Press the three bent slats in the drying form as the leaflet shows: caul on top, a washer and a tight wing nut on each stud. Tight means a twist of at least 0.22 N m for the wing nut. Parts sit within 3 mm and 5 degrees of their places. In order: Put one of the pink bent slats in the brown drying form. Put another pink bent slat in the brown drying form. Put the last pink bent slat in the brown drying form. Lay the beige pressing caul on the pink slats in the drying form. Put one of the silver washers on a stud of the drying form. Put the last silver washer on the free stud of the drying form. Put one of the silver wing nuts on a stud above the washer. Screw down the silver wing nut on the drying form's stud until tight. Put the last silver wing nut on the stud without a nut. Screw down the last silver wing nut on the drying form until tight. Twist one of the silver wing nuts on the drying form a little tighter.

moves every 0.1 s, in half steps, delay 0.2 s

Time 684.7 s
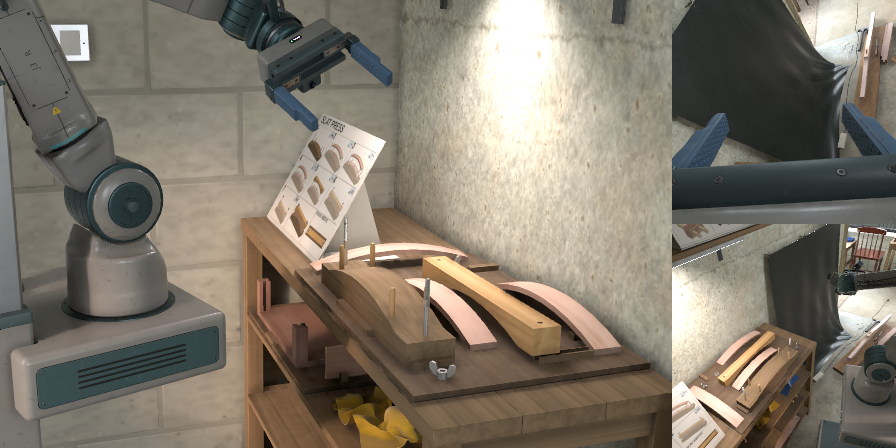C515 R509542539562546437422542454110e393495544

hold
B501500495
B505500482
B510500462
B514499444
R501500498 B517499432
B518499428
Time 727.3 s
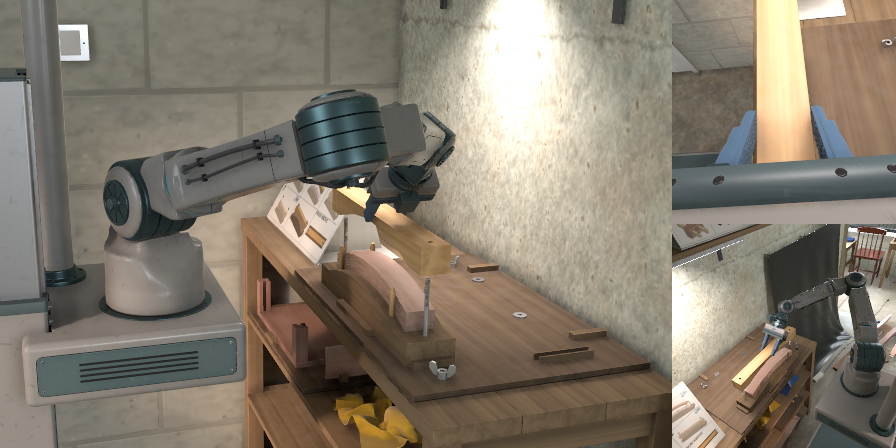C515 R525603635477569569595499533050e506548514

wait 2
R498502498
R498506498
R498510498
R498510500
R498508500
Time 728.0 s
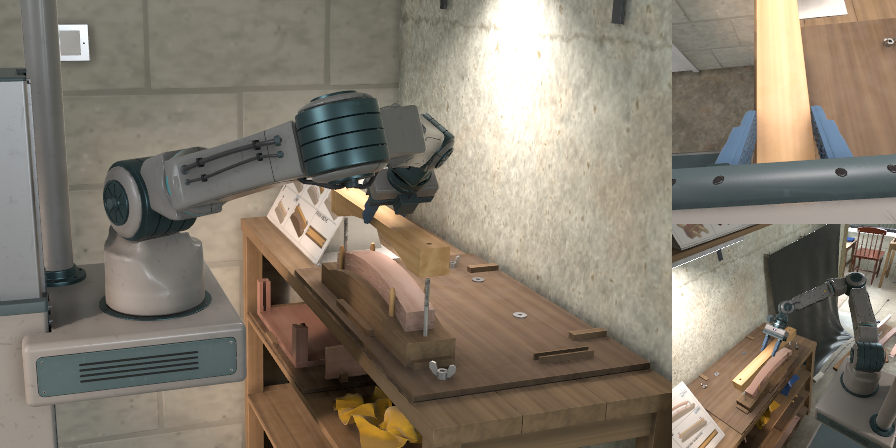C515 R524604635477569569595499533050e506549514

R498506500502498500500
R500504498
R500502498
R500500500
R500502500500502500500
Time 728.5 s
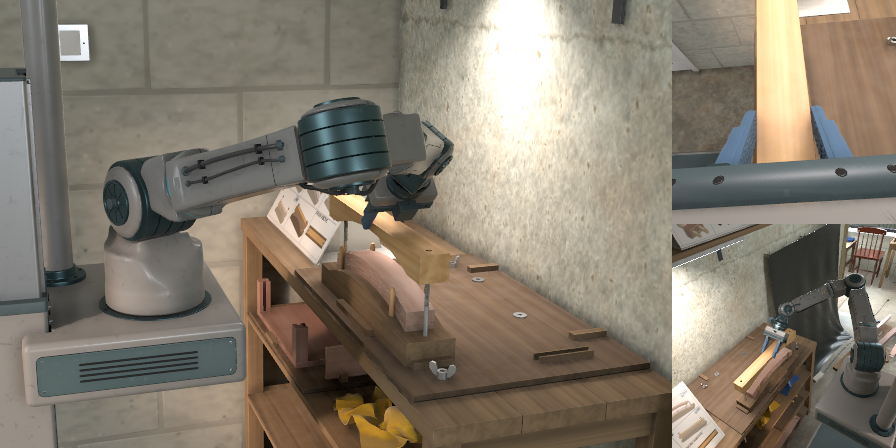C515 R524606635476568569594499533050e507550513

R500504500500500500500
R500504498
R500502500
hold
hold
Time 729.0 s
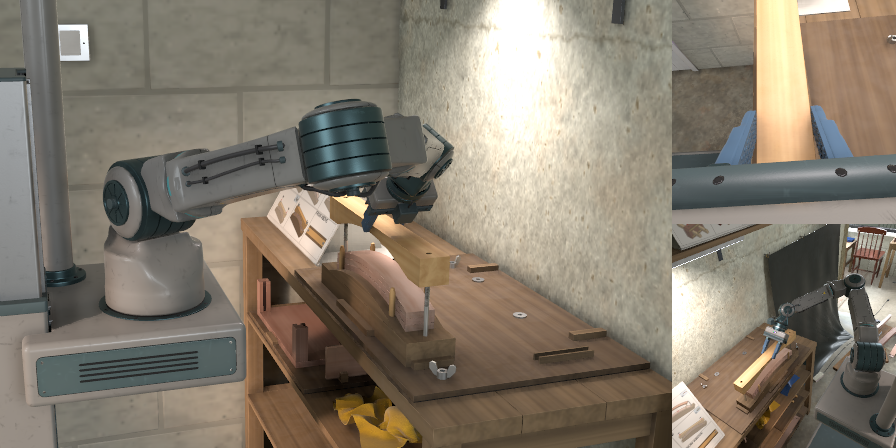C515 R524607635476568569594499533050e507551514

hold
R500500498
R500504498
R500508498
R500508500
R500508500
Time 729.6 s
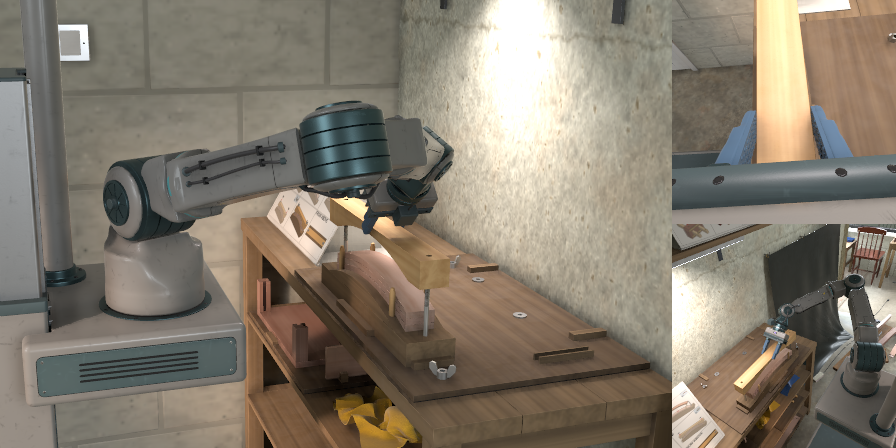C515 R524608635476568569594499533050e507551513

R500508500
R500508498
R500508500
R500508500
R498508500
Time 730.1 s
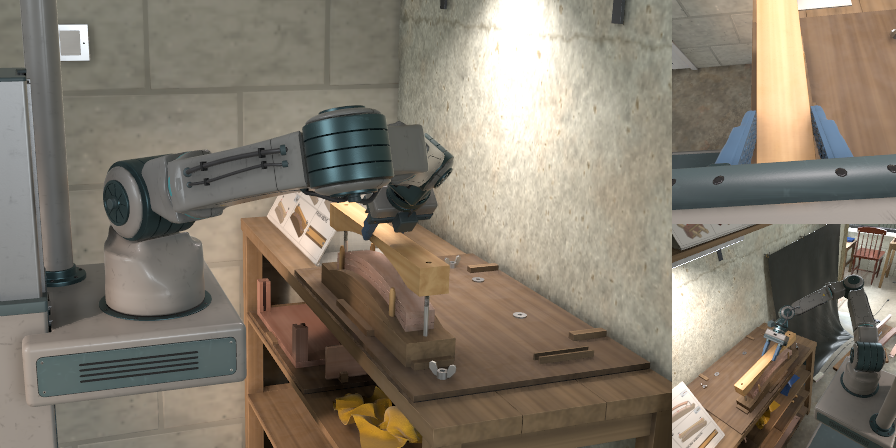C515 R524611635476568569594499533050e508553514

R498508498
R500510498
R500510498
R502508498
R502508498
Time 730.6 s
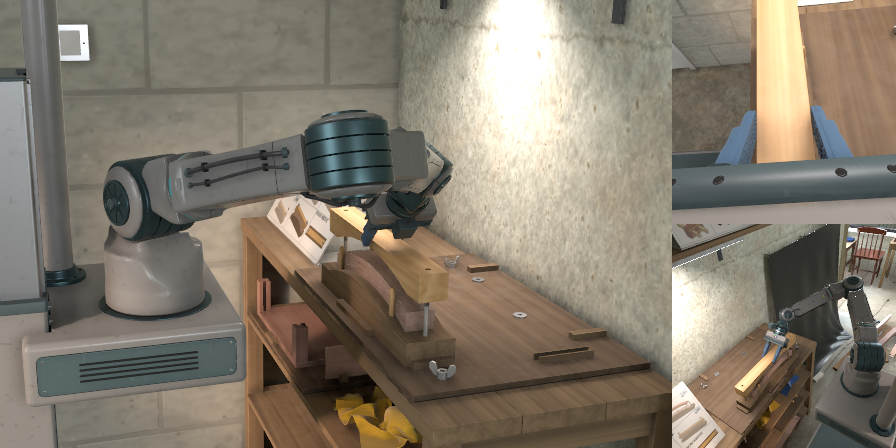C515 R524614635476568569594499533050e508554514

R502508498
R504508498
R504510498
R502510498
R500506500
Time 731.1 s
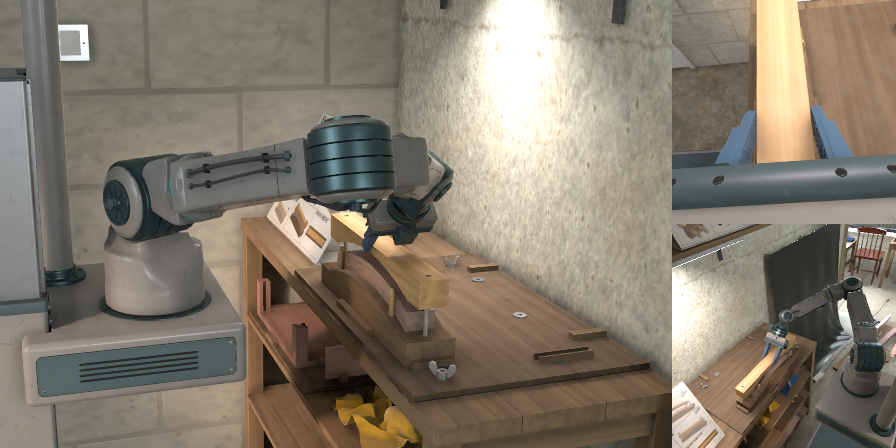C515 R524616634476568569594499533050e509555514

R496504502
R492504504
R492506504
R496508502
R502502498
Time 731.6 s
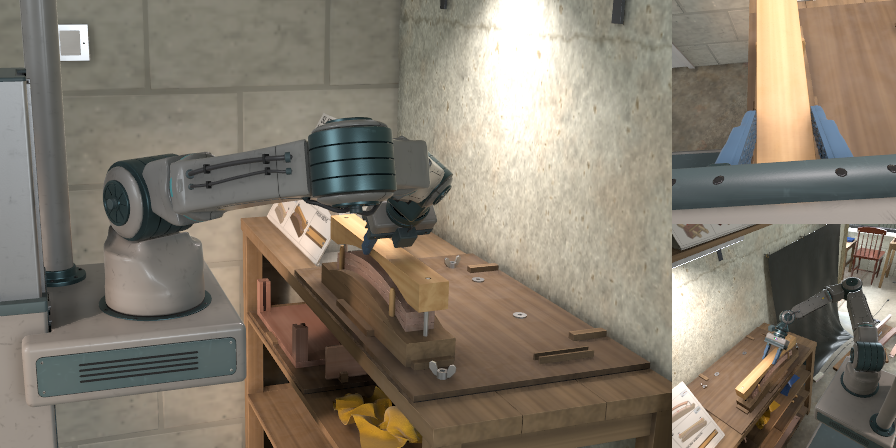C515 R524617635477568569594499533050e509556514

R506500496
R506500496
R502504498
R500506500
R498508500
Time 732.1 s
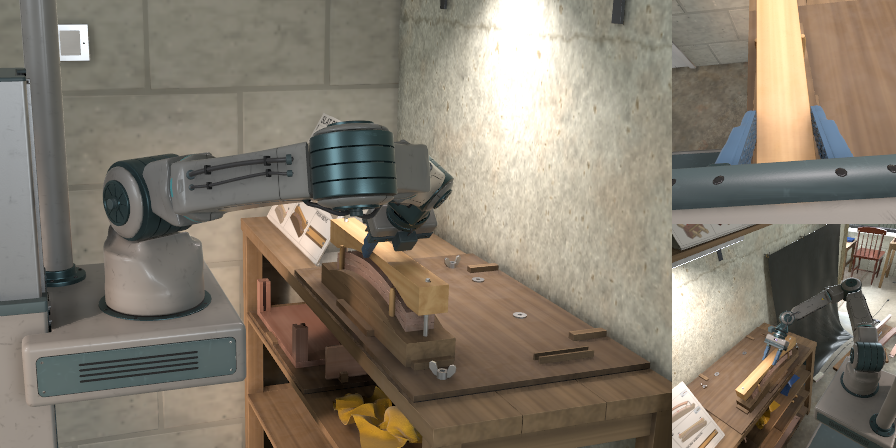C515 R524619635476568569594500533050e509557514

R496508500
R498508500
R498506500
hold
hold
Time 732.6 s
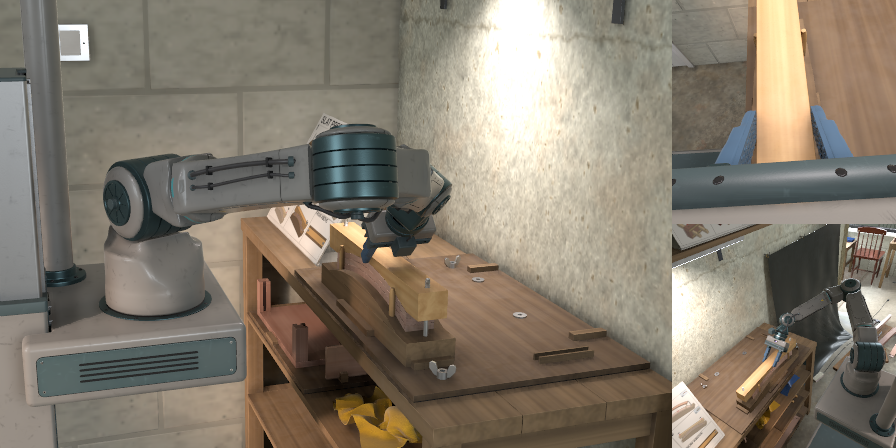C515 R524621635476568569594499533050e510558514

R500498500
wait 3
R500500500500500500515
R500500500500500500512
hold
hold
R500496500
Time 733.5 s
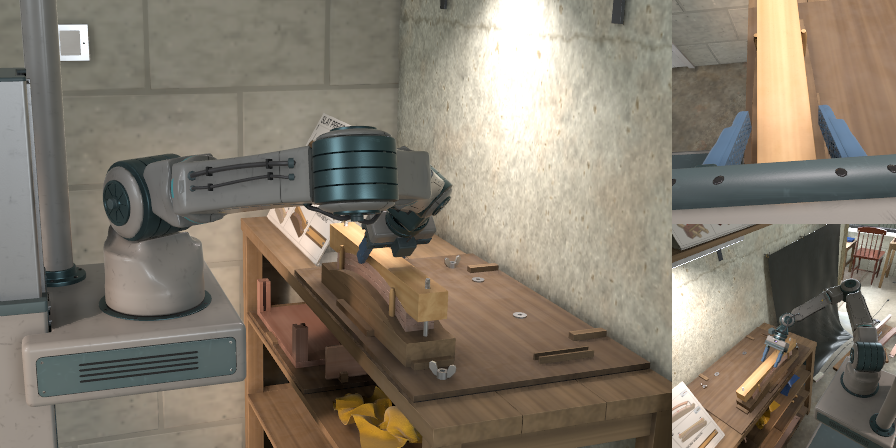C515 R524621635476568569594499533065e510558514

R500478500
R506462508500504500497
R528452530500512500507
R553456555500522500496
R575472575500532500500
